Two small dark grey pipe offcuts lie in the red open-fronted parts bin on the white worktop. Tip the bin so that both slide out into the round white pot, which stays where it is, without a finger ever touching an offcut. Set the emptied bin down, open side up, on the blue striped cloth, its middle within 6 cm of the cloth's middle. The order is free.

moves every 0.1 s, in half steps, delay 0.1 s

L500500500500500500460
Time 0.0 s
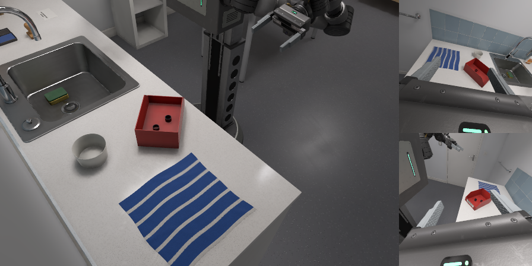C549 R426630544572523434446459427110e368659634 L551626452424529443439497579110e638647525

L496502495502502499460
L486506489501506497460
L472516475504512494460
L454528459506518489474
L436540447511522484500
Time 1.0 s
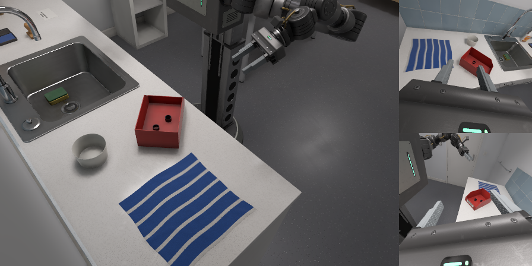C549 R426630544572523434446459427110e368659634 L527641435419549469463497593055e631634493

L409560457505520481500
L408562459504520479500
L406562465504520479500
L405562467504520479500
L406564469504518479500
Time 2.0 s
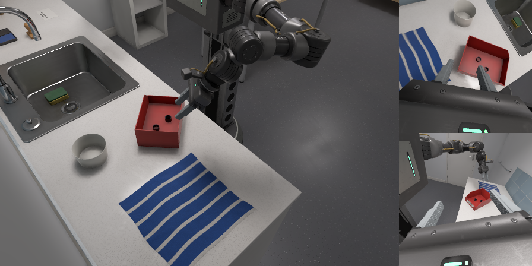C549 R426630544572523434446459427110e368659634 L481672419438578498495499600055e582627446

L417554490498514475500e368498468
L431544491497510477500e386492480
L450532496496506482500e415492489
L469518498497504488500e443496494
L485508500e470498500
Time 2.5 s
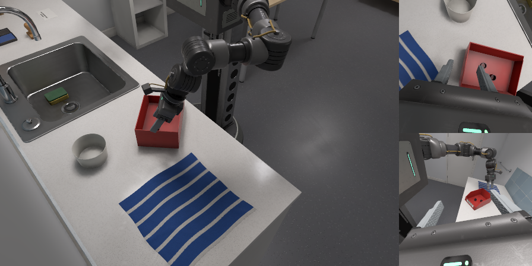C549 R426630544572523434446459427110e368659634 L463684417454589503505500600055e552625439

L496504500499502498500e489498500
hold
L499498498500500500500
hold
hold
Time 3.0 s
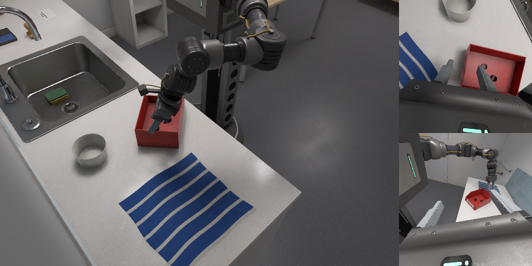C549 R426630544572523434446459427110e368660634 L462685416455589503506500600055e549625439

L501514502
L500530500
L500552500501500497500
L497564499
L498566501
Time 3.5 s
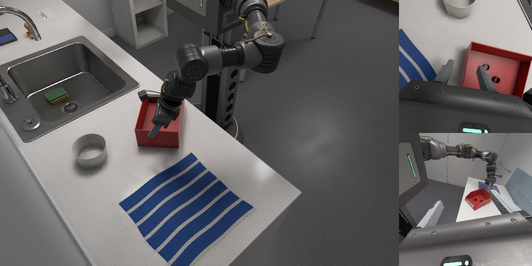C549 R426630544572523434446459427110e368660634 L462690416456590503506500600055e548628439

L498558501499500498500
L501540502
L501526502
hold
L500504500
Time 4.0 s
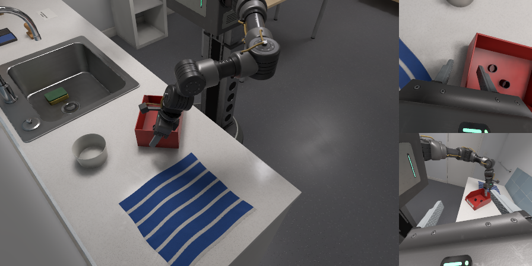C549 R426630544572523434446459427110e368660634 L462703416457590503506500600055e547634439

L500500500
L500500500500500500460
L500498500500500500460
L500500500500500500460
L500500500500500500464
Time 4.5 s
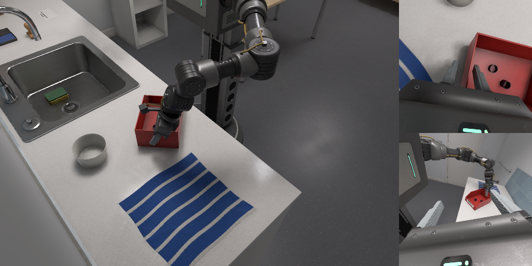C549 R426630544572523434446459427110e368660634 L461703416457590503506500600028e547634439

hold
hold
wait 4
L501488502501500502500
L501474502500500504500
L494450496498504510500
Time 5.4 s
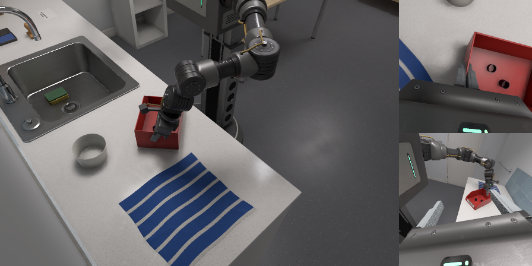C549 R426630544572523434446459427110e368660634 L461703416457590503506500600003e547634439

L484430487494508516500
L469416474488510523500
L458414464482510528500
L448414455478510529500
L444418452477508527500
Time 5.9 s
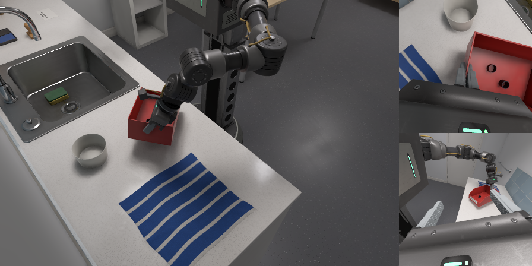C549 R426630544572523434446459427110e368660634 L456686412444583498512510599002e551630439

L438416448477508527500
L436418449478508529500
L434416448478506529500
L434418448478504529500
L431418447478502529500
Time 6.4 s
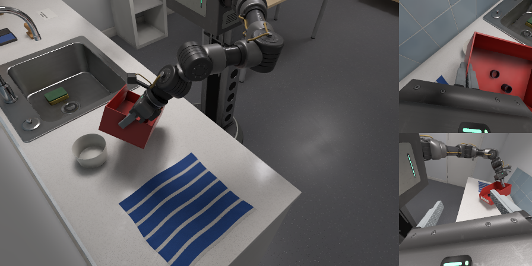C549 R426630544572523434446459427110e368660634 L441666399425565488513533593002e546627439

L429420448479500531500
L427422449477498532500
L426426449477498532500
L426432451479496531500
L433440455480496530500
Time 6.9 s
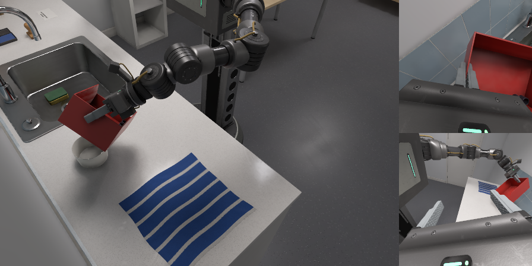C549 R426630544572523434446459427110e368660634 L423647386411540477503554584002e535627440

L443454464483494525500
L455464472485494520500
L470476482489496514500
L483486490493498509500
L492494497498498505500
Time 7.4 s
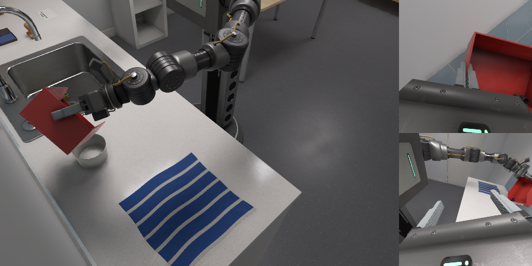C549 R426630544572523434446459427110e368660634 L410636377407519469488565575002e521629442

L497498499
hold
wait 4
L501496502
hold
hold
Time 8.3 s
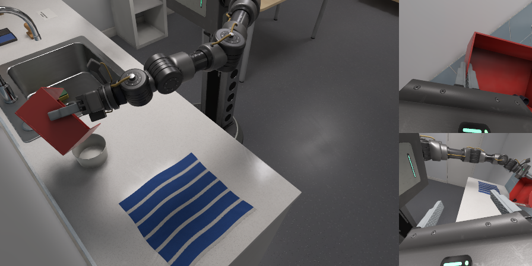C549 R426630544572523434446459427110e368660634 L409636376407517468486565574002e520629442

hold
L500500500498502505500
L497504497495504513500
L498510494490506522500
L498512494486506528500
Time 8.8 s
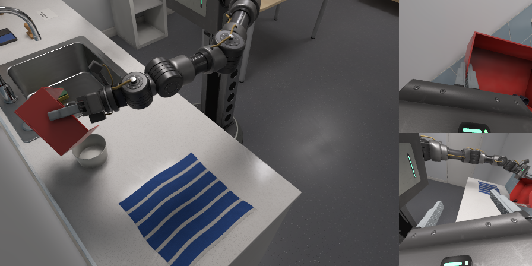C549 R426630544572523434446459427110e368660634 L408636376405511470484566573002e520631442

L506516498482506534500
L512514503482508538500
L524516511484510538500
L534514518483512536500
L542514521484510533500
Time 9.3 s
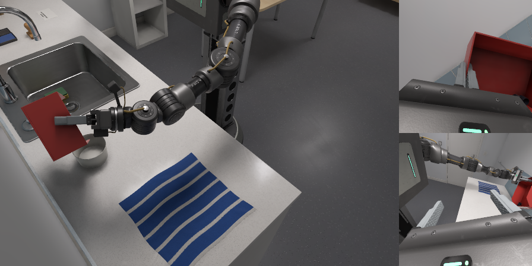C549 R426630544572523434446459427110e368660634 L411640377405479477469569565003e518647444

L545512522485508531500
L543510523487506530500
L541510524488506527500
L536510522489504524500
L535510520488502523500
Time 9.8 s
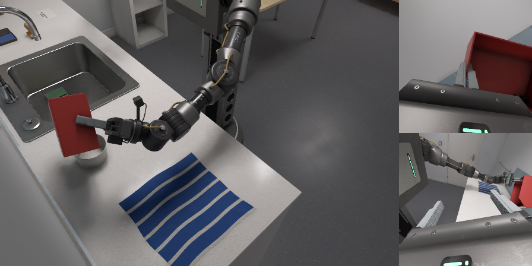C549 R426630544572523434446459427110e368660634 L422643382412455487456568559003e519661448

L532510519489500520500
L530510520489500520500
L531508521489500520500
L529510522489498520500
L528510525488498518500
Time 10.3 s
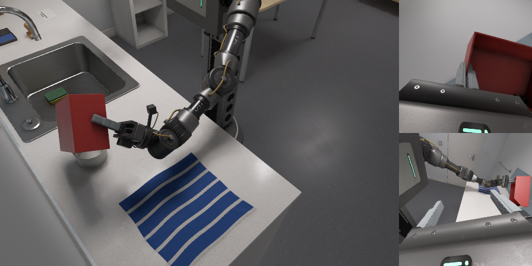C549 R426630544572523434446459427110e368660634 L430646387421440492445565552002e517669452

L526510526486498519500
L525512526486498517500
L525510526486498517500
L524510529483498516500
L522508530483498516500
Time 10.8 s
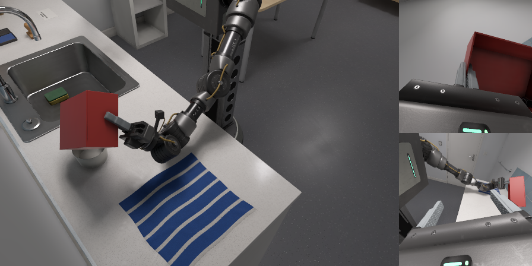C549 R426630544572523434446459427110e368660634 L436650393430429499435563543002e514675456

L515506524488500512500
L509502516492500508500
L504500509495500504500
hold
hold
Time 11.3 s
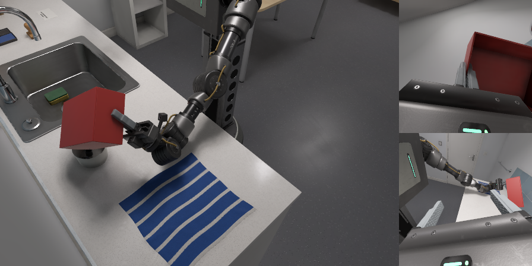C549 R426630544572523434446459427110e368660634 L439651397435425505431562538002e511677458

hold
hold
hold
hold
hold
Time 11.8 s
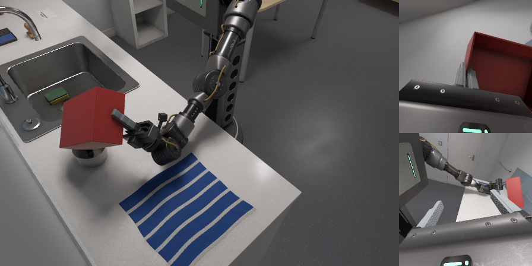C549 R426630544572523434446459427110e368660634 L439651397435425505431562537002e511677458

hold
hold
hold
hold
L505494491503500501500
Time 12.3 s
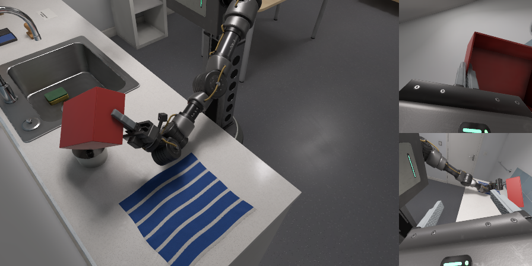C549 R426630544572523434446459427110e368660634 L439651397435425505431562537002e511677458

L510488478508500499500
L518482457517498493500
L526478439523496488500
L533478420530494485500
L538480412534492483500
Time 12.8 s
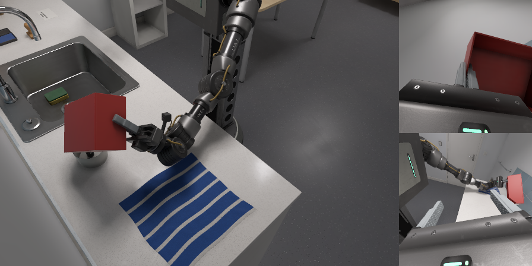C549 R426630544572523434446459427110e368660634 L443648387430429495435562544002e516675455

L538488412535490480500
L539496413534490479500
L537504420533490477500
L539508424533488477500
L539514429533486477500
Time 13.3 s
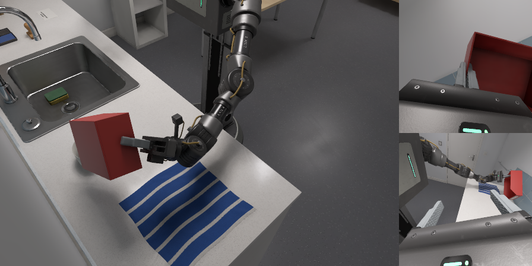C549 R426630544572523434446459427110e368660634 L452647366420448470442559556002e532669448

L539516435533486477500
L540520441534484479500
L540520446532484479500
L542524451532484479500
L544524455533484481500
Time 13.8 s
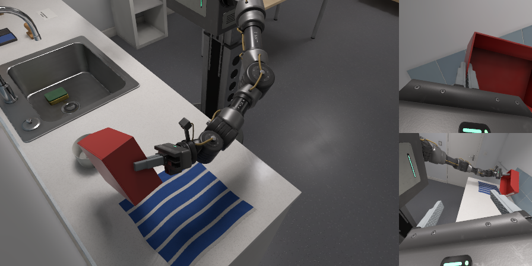C549 R426630544572523434446459427110e368660634 L462652350418476449445553564002e548659443

L546526460534482483500
L544528466534482483500
L546528471535482485500
L546528476535480485500
L548530479536480487500
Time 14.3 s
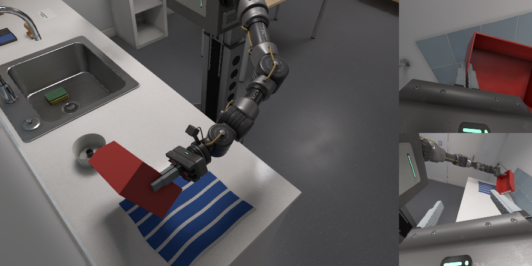C549 R426630544572523434446459427110e368660634 L473659341425505434441542570002e557651442

L547530484534480487500
L550532489535478489500
L548534494535478489500
L549532498534476492500
L550534500534476492500
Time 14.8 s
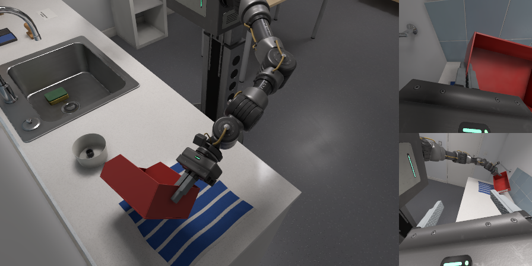C549 R426630544572523434446459427110e368660634 L485668337440534427433528568002e561644441

L548534505532476493500
L548534510534474492500
L549534513533472495500
L548536516533472496500
L547536519531472497500
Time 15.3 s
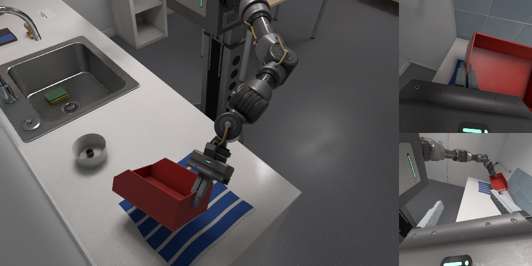C549 R426630544572523434446459427110e368660634 L497677339460557428420515558002e561640441

L546536521531472497500
L545536524530472498500
L544536527530470498500
L543536529530468498500
L540538533528468499500
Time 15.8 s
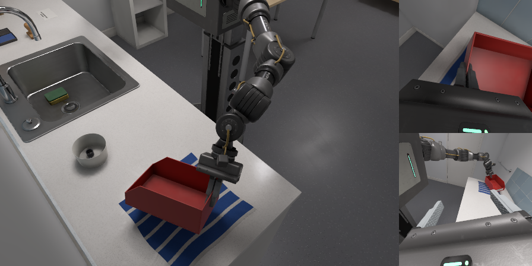C549 R426630544572523434446459427110e368660634 L509687345479576438408505538002e557638440

L538538532527468501500
L536540532525468502500
L531538530522470501500
L524536529520472500500
L516532526516474502500
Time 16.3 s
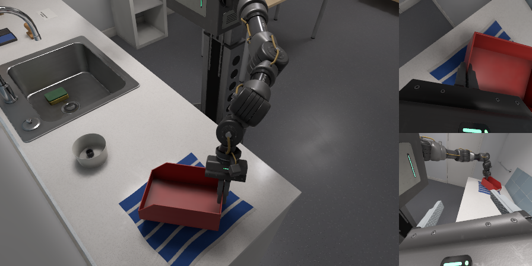C549 R426630544572523434446459427110e368660634 L518697352494587452401500513002e552638439

L509526520510478502500
L506520515504482500500
L502516510503486501500
L501510506501490502500
L500506504501494502500
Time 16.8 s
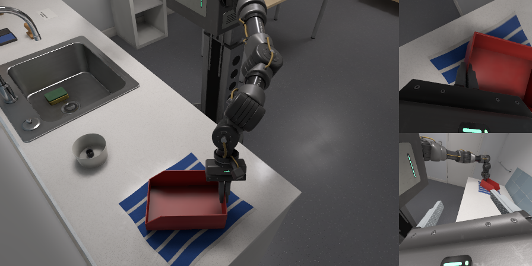C549 R426630544572523434446459427110e368660634 L520702356501590457400499496003e548640439

hold
L499500503
hold
hold
L500502500500500500540
L500502500500500500540
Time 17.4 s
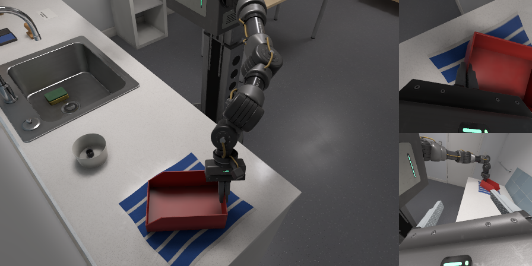C549 R426630544572523434446459427110e368660634 L520703357502590457400499494003e548640439

L500502500500500500540
L500502500500500500540
L500500500500500500535
hold
hold
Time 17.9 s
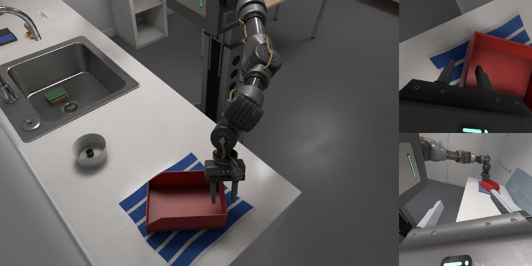C549 R426630544572523434446459427110e368660634 L520704357502590457400500494054e548640439

L500498500
L500496500
L502486504
L501470508
L501448513
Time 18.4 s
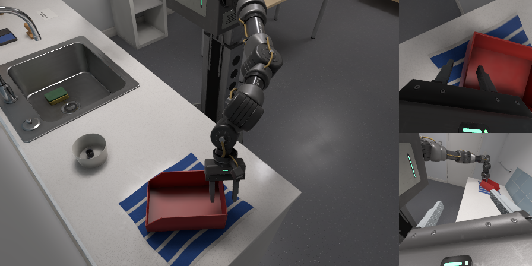C549 R426630544572523434446459427110e368660634 L520702357502590457400499494055e548640439

L498432516500500500540
L499430518500500500540
L500438520500500500540
L499444518500500500540e511460500
L498444520500500500528e519432503
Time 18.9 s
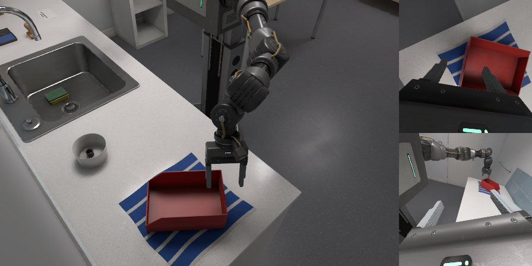C549 R426630544572523434446459427110e368660634 L519686361502590457400499494089e552634439

L502444530e528420505
L505446541e537426510
L507454541e531438511
L504462535e527448512
L506480524e516470506
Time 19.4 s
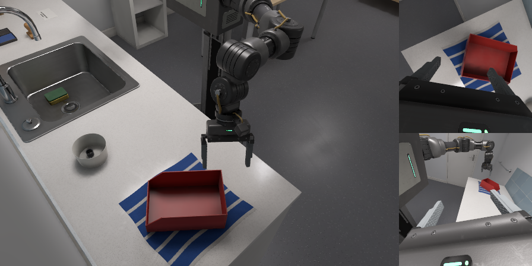C549 R426630545572523434446459427110e368660634 L520674368502590456400499494110e559617441

L503492512e508488503
hold
hold
hold
hold
hold
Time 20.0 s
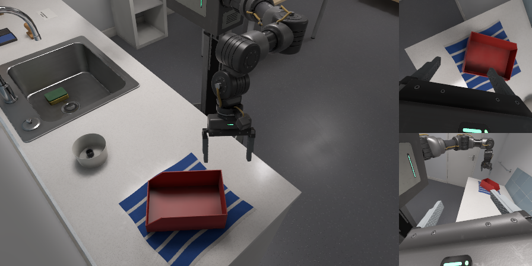C549 R426630544572523434446459427110e368660634 L520672371502590457400499494110e562614442

hold
L499500498
hold
hold
hold
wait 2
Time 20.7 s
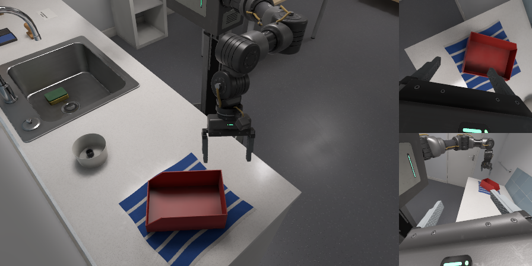C549 R426630544572523434446459427110e368660634 L520672371502590457400499494110e561614442

hold
hold
hold
hold
hold
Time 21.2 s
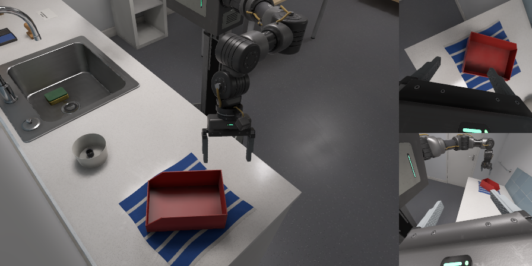C549 R426630544572523434446459427110e368660634 L520672371502590457400499494110e561614442

done
